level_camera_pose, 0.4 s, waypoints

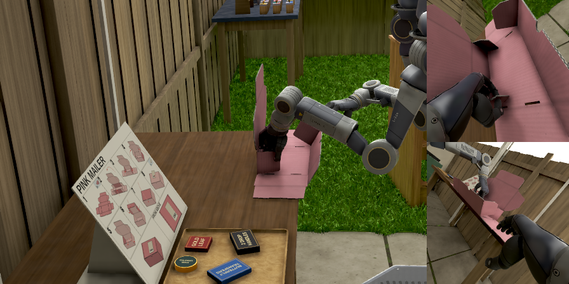R 363 802 2158, -53 78 -33, -67 -63 -40, 75, tips 15 2 124, 21 91 125, 4 92 125, -13 93 122, -28 93 108. L 135 782 1839, -18 97 -19, 17 -15 -97, 0, tips 17 -38 106, 19 -52 106, 7 -45 58, -10 -43 56, -22 -42 51. Base. Camera 1595, -2 36 93, 100 7 0
R591700790447578467433437460075t500500500i500500500m500500500r500500500l500500500 L534695710482597481517485403000t500500500i500500500m500500500r500500500l500500500 B500500500

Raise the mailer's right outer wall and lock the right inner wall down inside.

R589712789432561458449420468075l500501500 L533698709492598480516482403000t504479486i504516488m499500505
